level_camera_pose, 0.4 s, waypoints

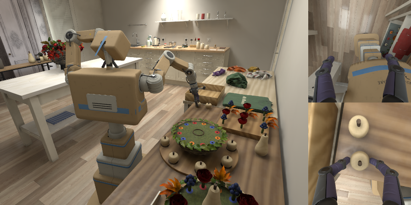R 336 610 1287, 26 96 -10, -36 0 -93, 47, tips 0 -31 146, 0 32 147. L -343 333 1296, 0 100 0, 96 0 -27, 126, tips 0 75 146, 0 -74 147. Base. Camera 648, -2 42 91, 100 4 0
R584653572526596490464500407047t500500500i500500500 L414583574500600500596500473126t500500500i500500500 B500500500

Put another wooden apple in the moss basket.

R579648557522596484443500418029t500513497i500482496 B501500500
